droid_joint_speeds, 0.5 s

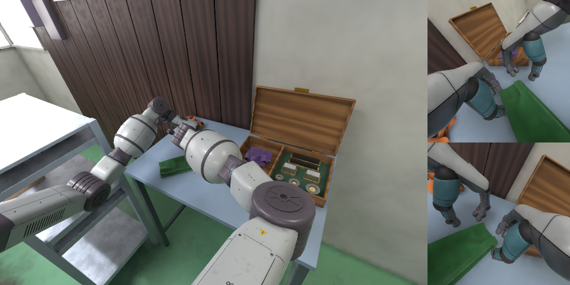R joints 102 12 -92 80 40 -73 92, 857 143 922, 8 13 -99, 98 -21 5, 40, tips 21 28 153, 30 88 154, 6 88 154. L joints 72 19 -9 64 56 -86 -40, 898 245 928, -5 -15 -99, -67 74 -8, 40, tips 21 -28 154, 30 -88 155, 6 -89 155. Torso joints 475. Base. Camera 289 -304 1554, 65 45 -61, 52 -85 -8

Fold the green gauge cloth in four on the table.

[-0.04, -0.09, 0.03, -0.08, -0.06, -0.18, 0.24, 0.66, 0.000, 0.000, 0.000, 0.000, 0.000, 0.000, 0.000, 0.000, 0.000, 0.29, -0.11, -0.10, -0.55, 0.14, -0.11, -0.53, 0.66, 0.000, 0.000, 0.000, 0.000, 0.000, 0.000, 0.000, 0.000, 0.000, 0.000, 0.000, 0.000, 0.000]
